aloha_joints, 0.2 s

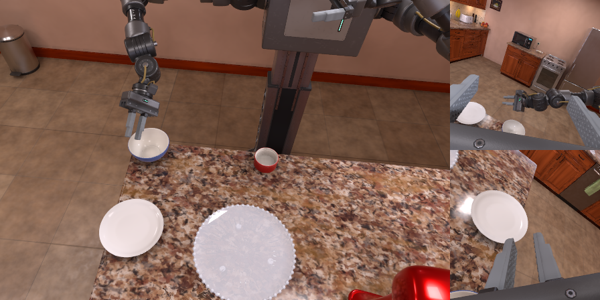R joints 71 89 -93 113 -11 -30 -134, 549 -555 234, 85 -9 -53, 34 -66 66, 22. L joints 94 16 -48 131 -56 -29 -46, 402 -104 609, 31 -95 -7, -94 -32 12, 110. Torso joints 912. Camera 1175 -253 956, -64 -2 -77, -8 100 4
[1.636, 0.274, -0.843, 2.293, -0.983, -0.503, -0.804, 1.00, 1.232, 1.546, -1.617, 1.981, -0.196, -0.516, -2.330, 0.20, 0.912]

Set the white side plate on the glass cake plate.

[1.635, 0.275, -0.842, 2.293, -0.982, -0.502, -0.805, 1.00, 1.181, 1.396, -1.641, 1.896, -0.177, -0.662, -2.431, 0.20, 0.912]
